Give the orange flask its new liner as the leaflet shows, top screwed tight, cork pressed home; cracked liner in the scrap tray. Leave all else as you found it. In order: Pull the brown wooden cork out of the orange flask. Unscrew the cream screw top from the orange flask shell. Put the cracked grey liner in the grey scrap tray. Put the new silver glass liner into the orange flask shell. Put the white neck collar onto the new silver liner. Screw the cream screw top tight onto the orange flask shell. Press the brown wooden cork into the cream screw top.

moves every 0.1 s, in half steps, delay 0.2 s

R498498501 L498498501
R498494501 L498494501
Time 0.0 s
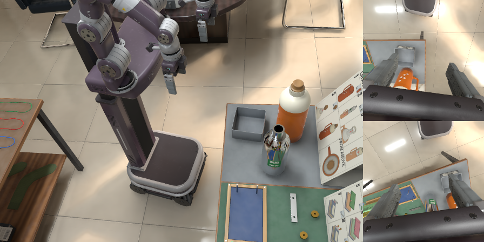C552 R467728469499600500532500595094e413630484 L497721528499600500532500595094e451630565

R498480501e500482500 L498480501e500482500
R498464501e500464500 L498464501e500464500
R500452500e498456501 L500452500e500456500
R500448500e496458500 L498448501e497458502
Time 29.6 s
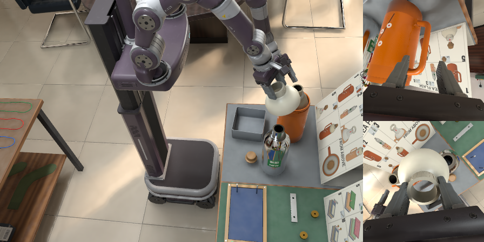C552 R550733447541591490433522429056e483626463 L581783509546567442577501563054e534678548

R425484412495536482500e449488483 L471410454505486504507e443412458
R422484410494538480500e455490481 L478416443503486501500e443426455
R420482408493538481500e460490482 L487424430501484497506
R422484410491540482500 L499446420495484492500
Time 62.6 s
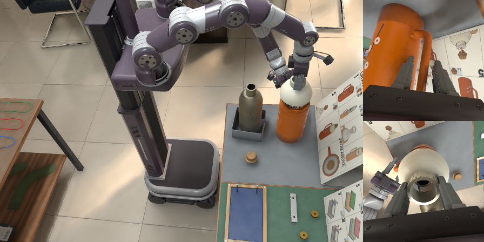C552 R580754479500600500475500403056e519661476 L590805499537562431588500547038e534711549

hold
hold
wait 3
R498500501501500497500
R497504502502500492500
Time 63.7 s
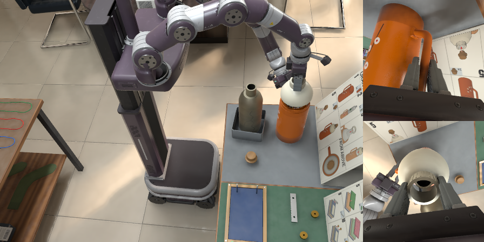C552 R580755480510599500475503403056e517658476 L590805499537562431588500547020e534711549

R494506499502500492500
R496506500
R501504502
R506500501
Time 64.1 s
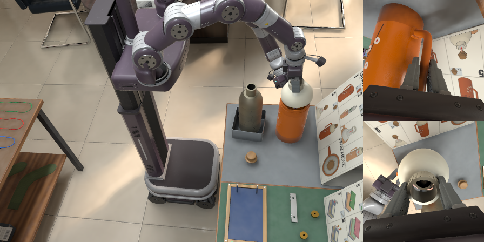C552 R579757479515599501475505403056e516656476 L590805499537562431588500547020e534711549

R504500500498500501500
R500504500499500506500
R498506501499500510500
R500506500500500514500
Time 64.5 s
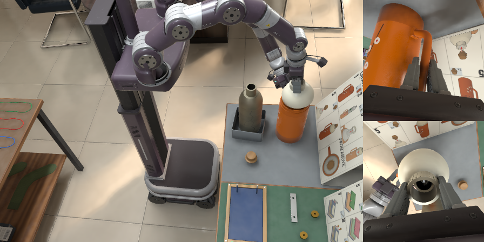C552 R580758479513599501475504403056e517659476 L590805499537562431588500547020e534711549

R500506500501500516500
R497508499500500514500
R497508499499500510500
R497508499
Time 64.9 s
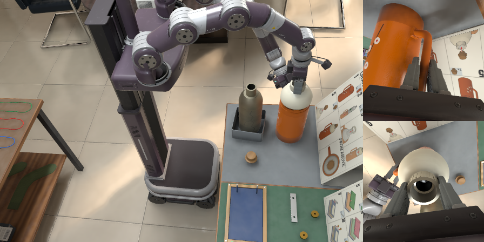C552 R580760479501600500475501403056e520665476 L590805499537562431588500547020e534711549

R497508499
R497510499
R498508501
R498508501
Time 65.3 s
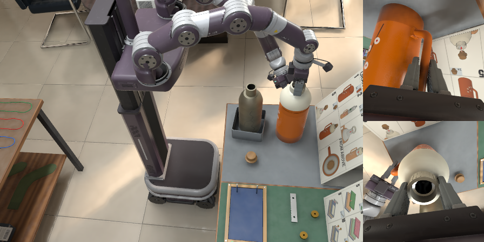C552 R581762479499600500475500403056e521668476 L590805499537562431588500547020e534711548

hold
R496500500
hold
hold
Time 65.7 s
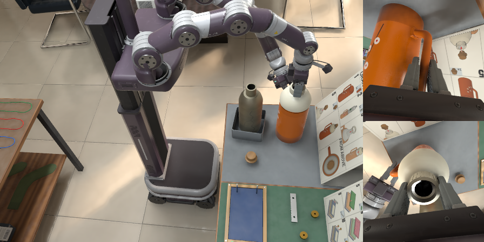C552 R581764479500600500475500403056e522669476 L590805499537562431588500547020e534711549

R497498502500544500500
R497498502502588499500
R497500502502606499500
R498500501502608499500
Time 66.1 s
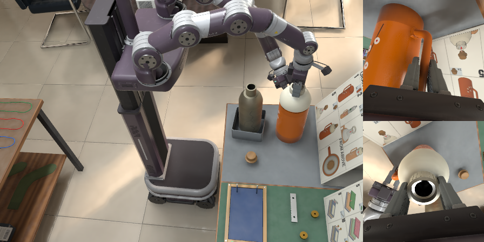C552 R580764479500600500437500422056e522669476 L590805499537562431588500547020e534711549

R498500501502608499500
R498500501502608499500
R498500501502606499500
R498500501502606499500
